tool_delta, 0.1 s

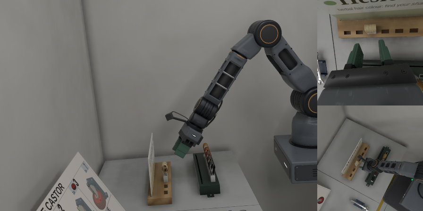R 32 464 1269, -59 80 -6, -11 -1 99, 39. Camera 602, -2 22 98, 100 10 0

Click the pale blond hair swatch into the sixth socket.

R504495504491500512500
